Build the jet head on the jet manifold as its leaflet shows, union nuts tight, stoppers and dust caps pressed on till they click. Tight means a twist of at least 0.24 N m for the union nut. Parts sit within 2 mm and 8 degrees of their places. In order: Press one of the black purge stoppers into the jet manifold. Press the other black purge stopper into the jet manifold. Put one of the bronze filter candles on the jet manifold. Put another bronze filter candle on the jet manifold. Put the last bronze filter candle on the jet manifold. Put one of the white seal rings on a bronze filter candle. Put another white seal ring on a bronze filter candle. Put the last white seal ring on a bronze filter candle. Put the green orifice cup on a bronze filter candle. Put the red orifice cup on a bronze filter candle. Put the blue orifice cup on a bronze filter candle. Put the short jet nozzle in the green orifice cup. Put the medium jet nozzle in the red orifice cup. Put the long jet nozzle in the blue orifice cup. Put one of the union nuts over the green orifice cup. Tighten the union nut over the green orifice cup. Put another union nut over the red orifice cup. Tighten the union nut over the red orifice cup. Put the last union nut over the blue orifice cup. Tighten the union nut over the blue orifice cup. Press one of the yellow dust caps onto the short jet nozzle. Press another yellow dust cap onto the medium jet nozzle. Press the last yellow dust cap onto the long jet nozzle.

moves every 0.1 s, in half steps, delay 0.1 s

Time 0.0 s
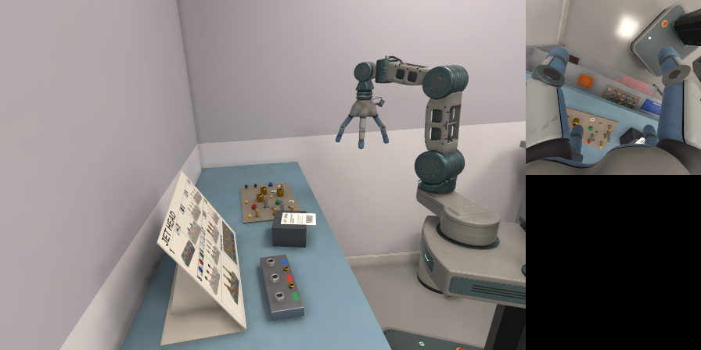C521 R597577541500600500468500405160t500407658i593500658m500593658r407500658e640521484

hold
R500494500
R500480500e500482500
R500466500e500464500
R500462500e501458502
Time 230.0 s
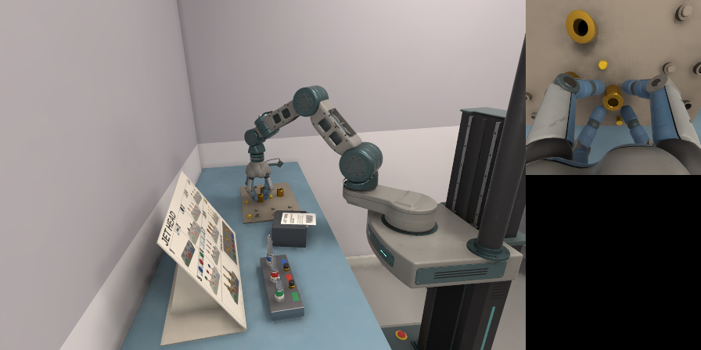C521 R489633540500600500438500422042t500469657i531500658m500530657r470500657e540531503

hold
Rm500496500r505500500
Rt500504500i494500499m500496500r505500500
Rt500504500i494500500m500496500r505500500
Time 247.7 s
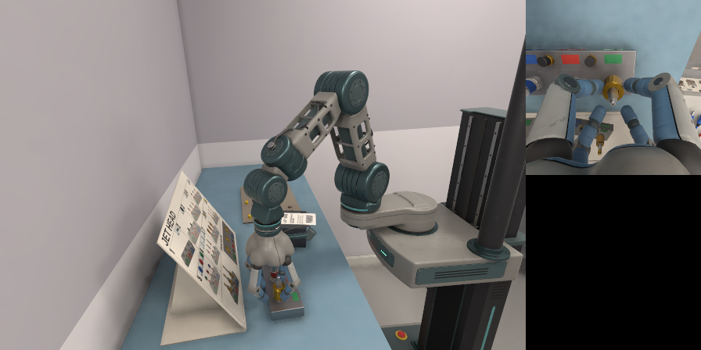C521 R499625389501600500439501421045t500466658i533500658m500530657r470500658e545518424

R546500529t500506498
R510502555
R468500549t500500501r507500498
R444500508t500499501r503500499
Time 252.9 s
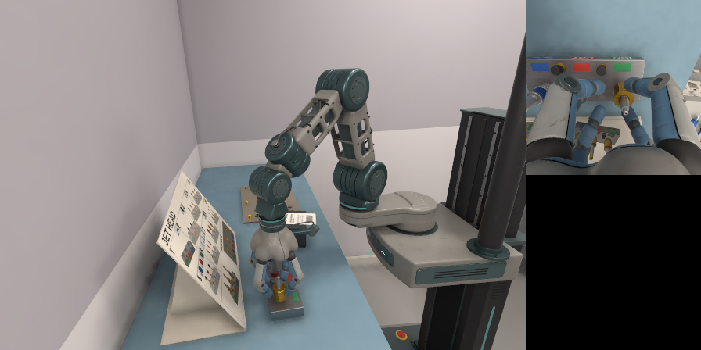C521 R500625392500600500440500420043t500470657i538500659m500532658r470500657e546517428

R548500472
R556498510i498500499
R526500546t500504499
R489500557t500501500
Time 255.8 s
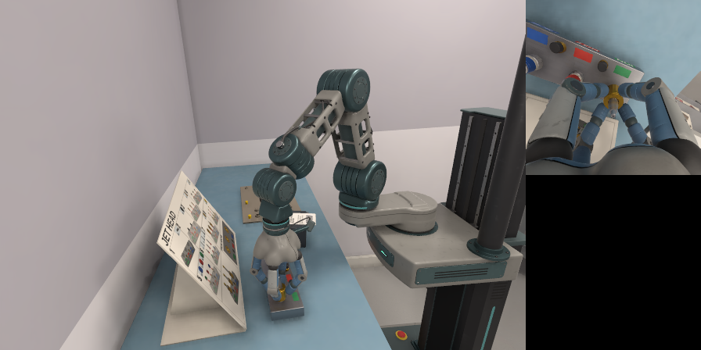C521 R503625390500600500475500403028t500477658i523500658m500524657r477500658e547517428

Rt500507497i490500496m500493497r509500496
Rt500514494i481500491m500486492r518500491
Rt500518492i475500487m500479488r524500487
Rt500516493r523500488
R499498498500506500500
R499498498500518500500
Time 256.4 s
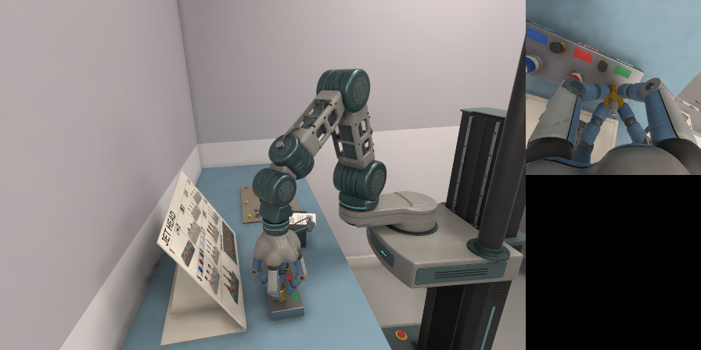C521 R503625390500600500475500403024t500479657i522500657m500522657r478500657e547517428

R499498498500528500500
R500498500500536500500
R500498500498540501500
R499498498498542501500
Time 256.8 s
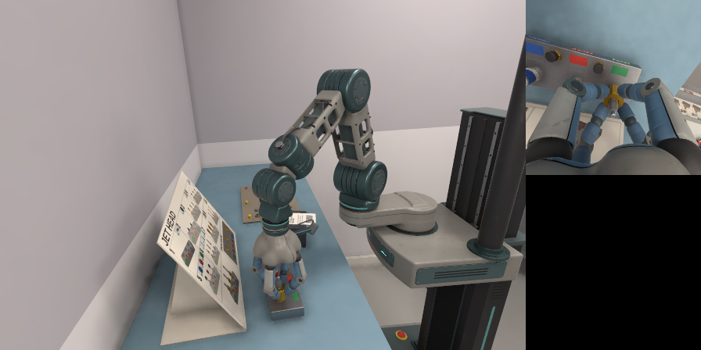C521 R503625390500600500458500409024t500479657i522500657m500522657r478500657e547517427

R499498498500540500500
R499498498500540500500
R499498498500540500500
R499498498500540500500
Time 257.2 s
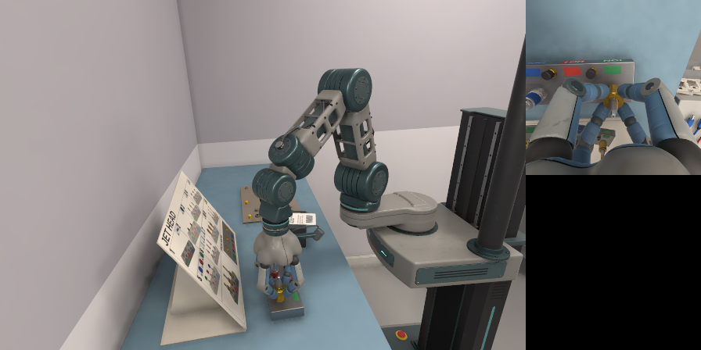C521 R503625390500600500434500425024t500479657i522500657m500522657r478500657e547517426

R499498498500536500500
R500498500498532501500
R500498500498528501500
R499498498500524500500
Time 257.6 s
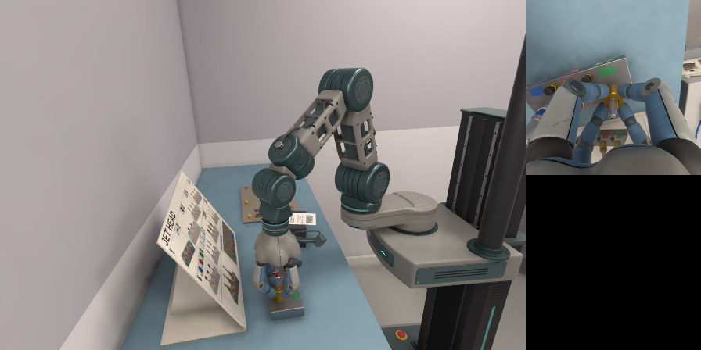C521 R503625390500600500417500444024t500479657i522500657m500522657r478500657e548517426

R499498498500516500500
hold
hold
Rt500512495i482499492m500484492r517499492
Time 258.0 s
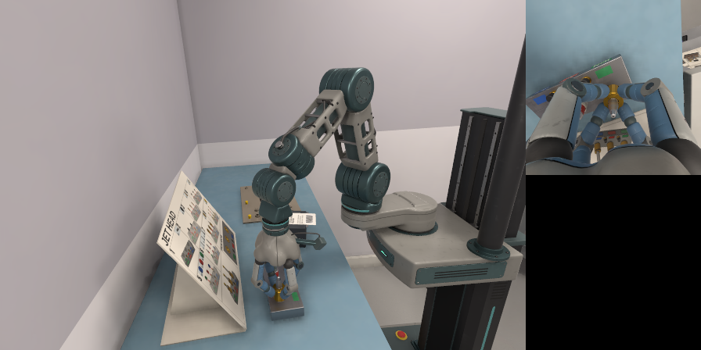C521 R503625390500600500412500452025t500478657i522500657m500522657r478500657e548517425

Rt500504499i494500498m500495498r506500498
Rt500499500i501500500m500501500r499500500
Rt500497500i503500500m500503500r497500500
R500500500t500495499i505500499m500505499r495500499
R500500500500502500500t500493499i507500499m500508500r492500499
Rt500493500m500506501r494500500
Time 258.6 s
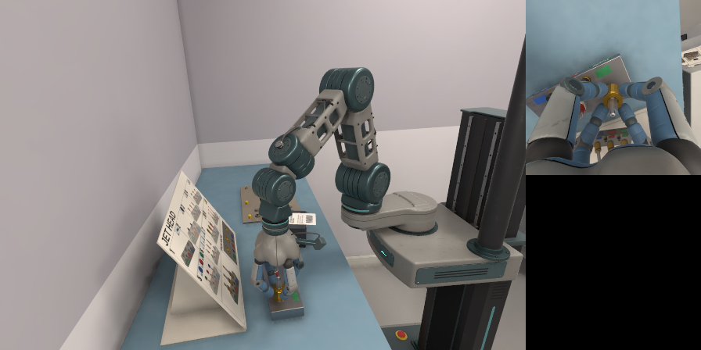C521 R502625390500600500412500453031t500475658i525500658m500525657r475500657e548516425

Rt500496500m500503501
Rt500499500i501500500
Rt500501500
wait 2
R500488500
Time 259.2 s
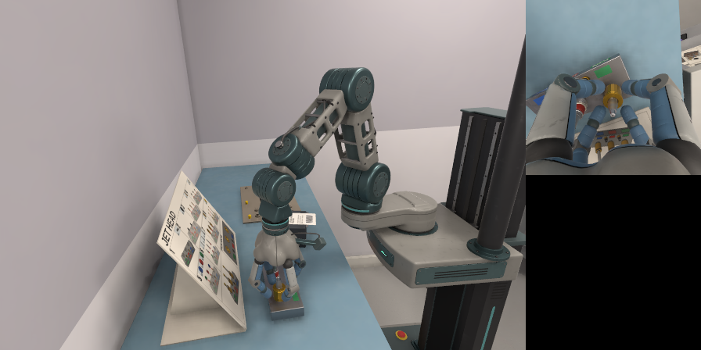C521 R502625390500600500411500454042t500469657i531500657m500530657r470500657e548517425

R500474500
R501454502
R500438500
R500434500
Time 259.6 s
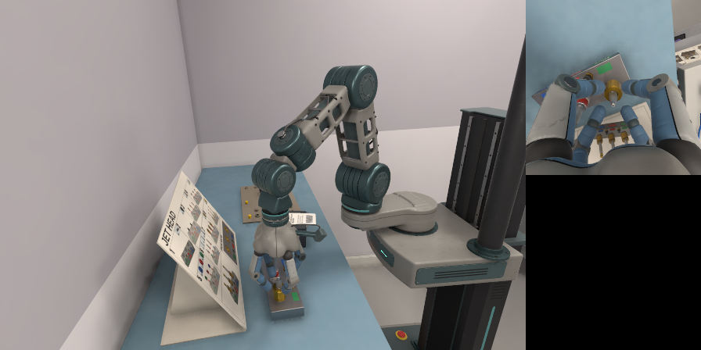C521 R503618390500600500411500454042t500469657i531500657m500530657r470500657e551515427

R500442506
R498454523
R496464548500498500500
R495474578500494500500
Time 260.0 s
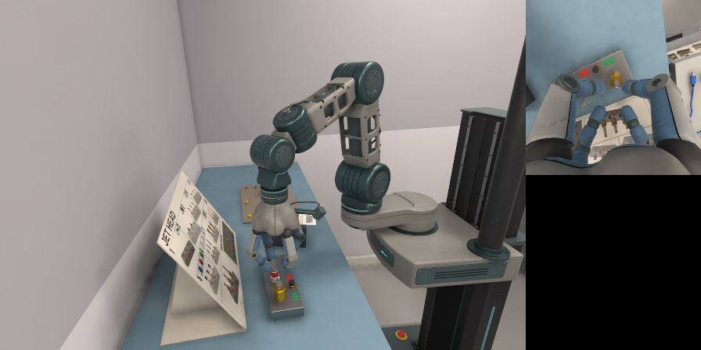C521 R502607393500600499412499453042t500469657i531500657m500530657r470500657e556514432

R495482599502494499500
R496490612502494499500
R494494613500492500500
R493496614500492500500
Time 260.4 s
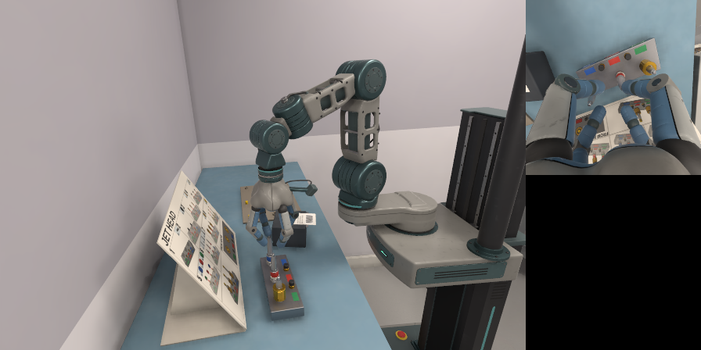C521 R501603414500600499414499449042t500469657i531500657m500530657r470500657e561513443

R494498613502494499500
R494500613502494499500
R494500613501494502500
R494500616501494502500
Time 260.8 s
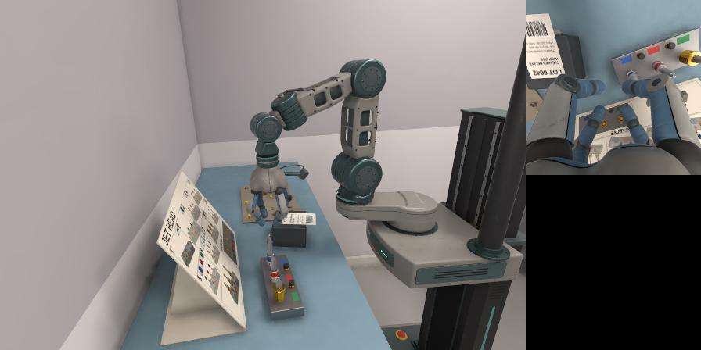C521 R500603438500600499417499445042t500469657i531500657m500530657r470500657e565513454

R494500613502494499500
R494500613502492499500
R494500613
R495500615501494502500
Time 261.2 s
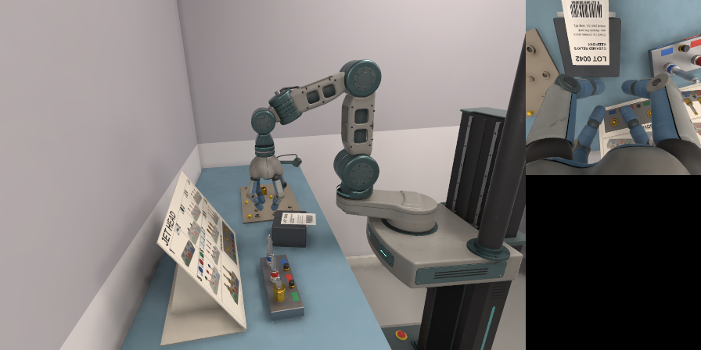C521 R498603463500600499420500440042t500469657i531500657m500530657r470500657e566513462

R494500613501492502500
R494500613502492499500
R494500613502494499500
R493500614501494502500
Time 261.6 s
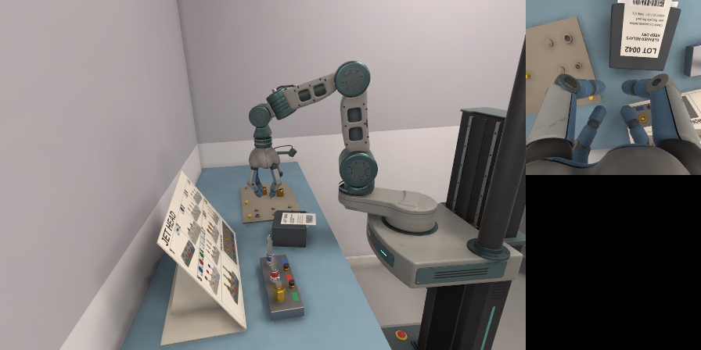C521 R497603487501600499423500436042t500469657i531500657m500530657r470500657e563513470

R493500614501494502500
R494500613501494502500
R493500612501494502500
R494500613501494502500
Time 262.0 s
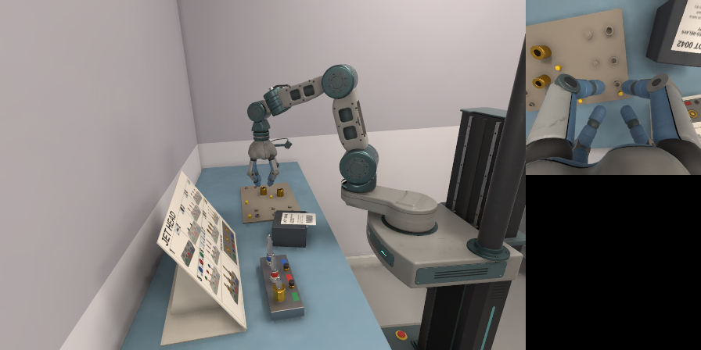C521 R495603511500600499426499433042t500469657i531500657m500530657r470500657e558515481

R494502613501494502500
R494508613501494502500
R493512612503494500500
R493520609503494500500
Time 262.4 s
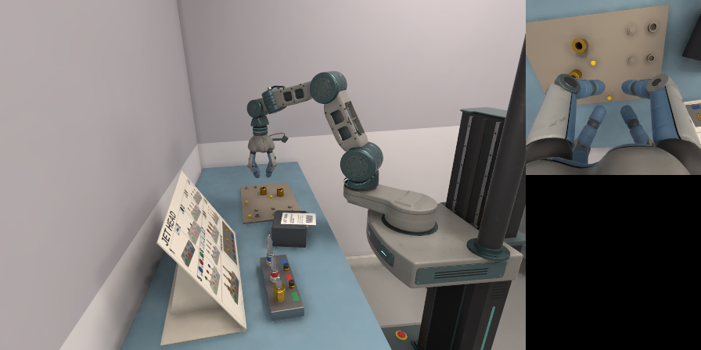C521 R494604535500600499429499429042t500469657i531500657m500530657r470500657e552520494

R492528602501494502500
R495538583501494502500
R497542561
R498538531
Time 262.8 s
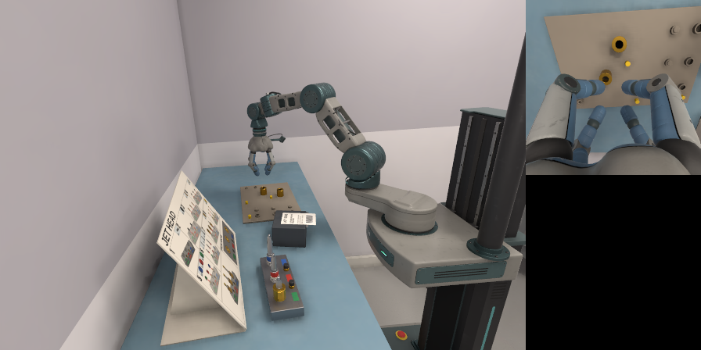C521 R493611555500600499433499426042t500469657i531500657m500530657r469500657e546529507

R498530513
R498516501
hold
R499500498
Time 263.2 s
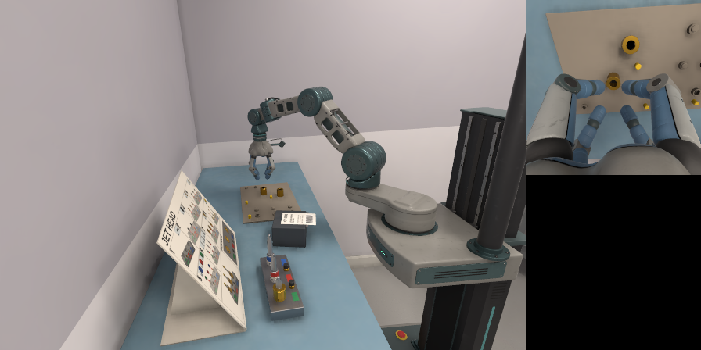C521 R493616558500600500433500426042t500469657i531500657m500530657r469500657e545533511

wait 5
R499500498
hold
hold
hold
R501518502
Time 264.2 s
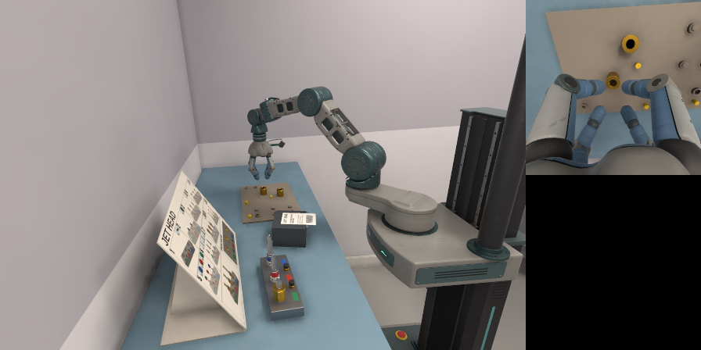C521 R493616558500600500433500426042t500469657i531500657m500530657r469500657e544533511

R501540502
R503556500
R503558500
R502548499
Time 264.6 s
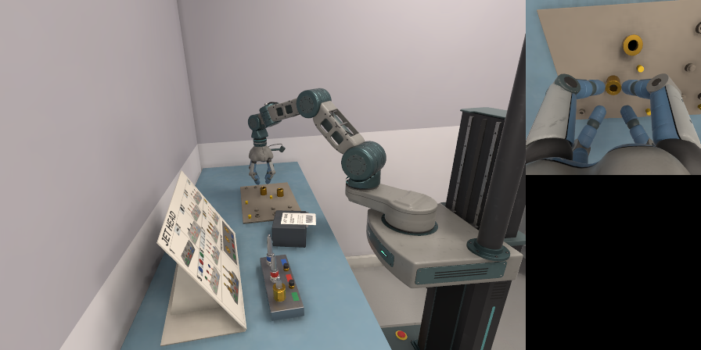C521 R493623558500600500433500426042t500469657i531500657m500530657r469500657e543534512

R500536500
R500526500
R500518500
R500510500
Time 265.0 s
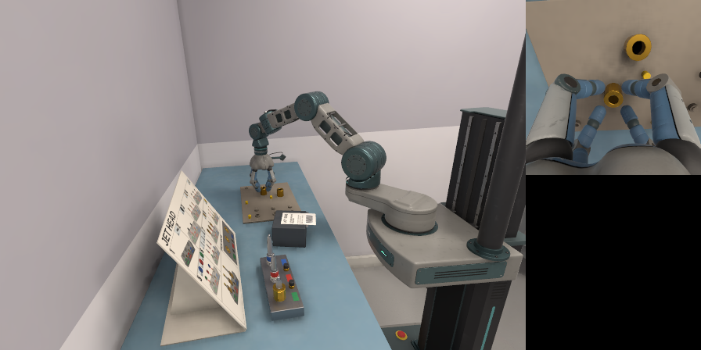C521 R493631558500600500433500426042t500469657i531500657m500530657r469500657e542537513

hold
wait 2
Rt500505500i496500500m500495500r505500500
hold
Rt500505500i496500500m500495500
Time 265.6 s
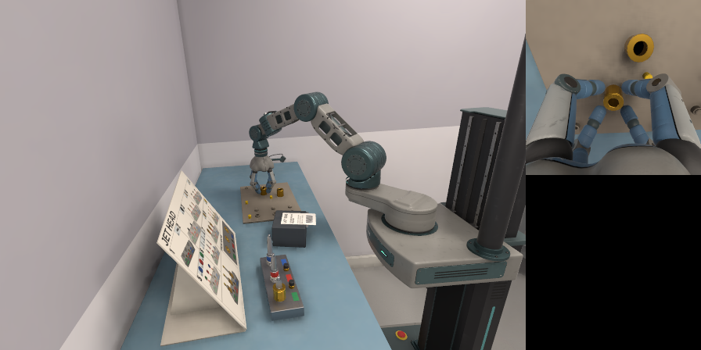C521 R493633558500600500433500426040t500470657i530500657m500529657r470500657e541537514

Rt500505500i496500500m500495500r505500500
Rt500505500i496500500m500495500r505500500
Rt500505500i496500500m500495500r505500500
Rt500499500i496500500m500499500r505500500
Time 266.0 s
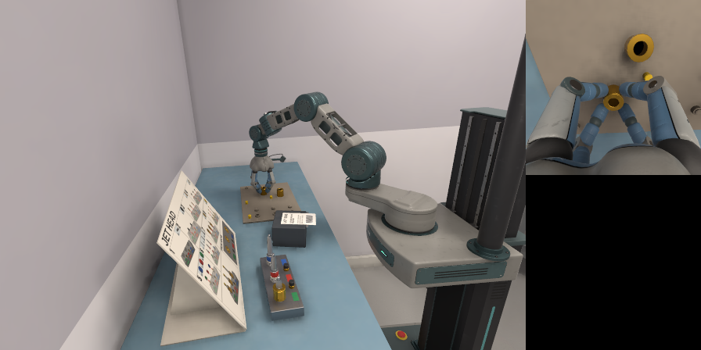C521 R493633558500600500433500426028t500477658i525500657m500524658r476500657e541537514

Rt500502499i499500500m500497499r502500499
Rt500508496i491500496m500489495r509500495
Rt500514494i483500492m500481491r517500491
Rt500516492i478500488m500476487r522500488
hold
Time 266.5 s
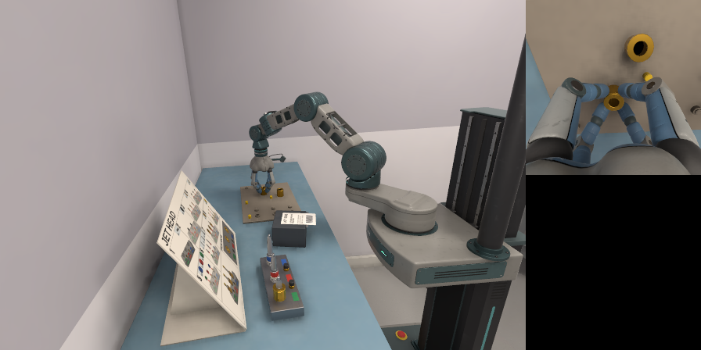C521 R493633558500600500433500426025t500478657i523500657m500522658r479500657e541537514

hold
hold
R500480500
R500456497
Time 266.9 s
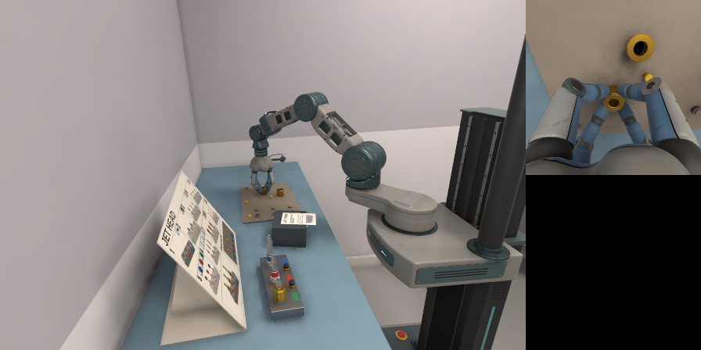C521 R493633558500600500433500426024t500479657i522500657m500522657r479500657e541537514

R499428490500498500500
R500412479
R502402462500496500500
R503404442499494498500e530456458
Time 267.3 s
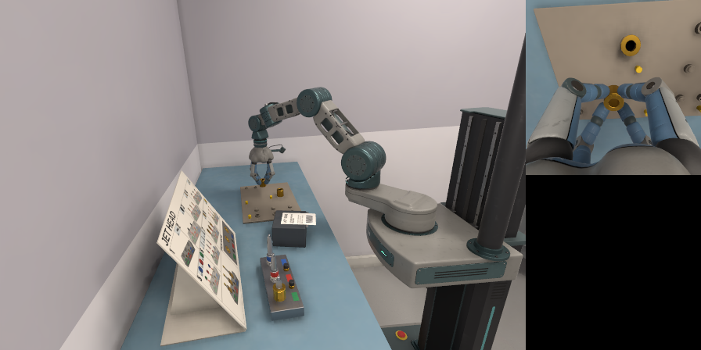C521 R493619556499600500433500425024t500479657i522500657m500522657r479500657e544532510

R503418421499492498500
R504436407499492498500
R502454395499490498500
R502468388499490498500
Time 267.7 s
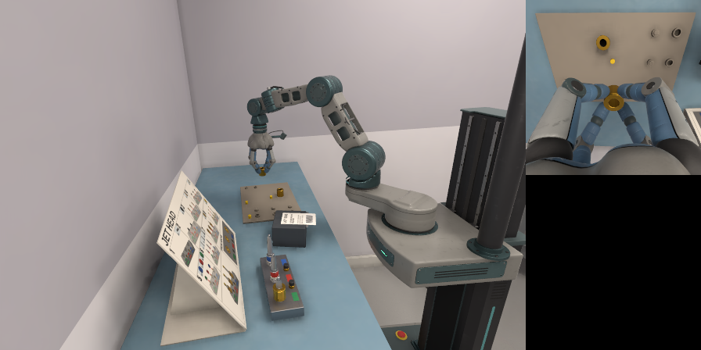C521 R494602541499600500437500422024t500479657i522500657m500522657r479500657e551522499

R505484385499490498500
R505492383499490498500
R503498381499490498500
R502500382497490500500
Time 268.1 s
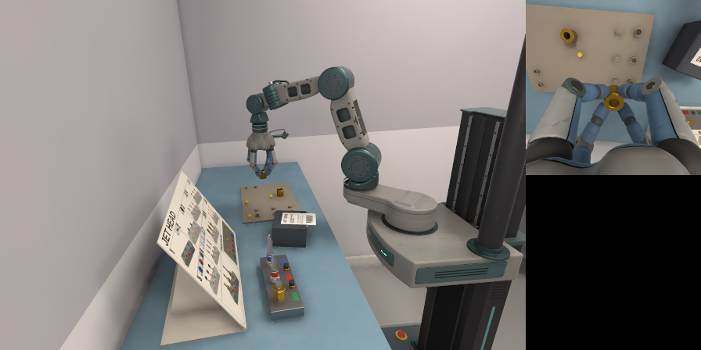C521 R494598517499600501443500418024t500479657i522500657m500522657r479500657e558516485

R503500384497488500500
R503498384499488498500
R503498384499490498500
R503500384500490500500
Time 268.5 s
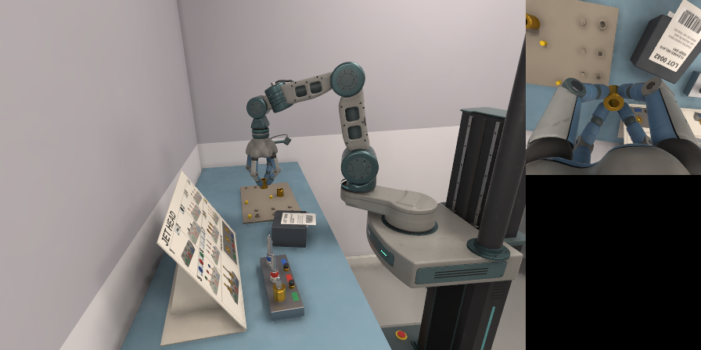C521 R495597492499600500450500413024t500479657i522500657m500522657r479500657e563513475

R503500384500490500500
R503498384499488498500
R503500384499488498500
R502500385497490500500
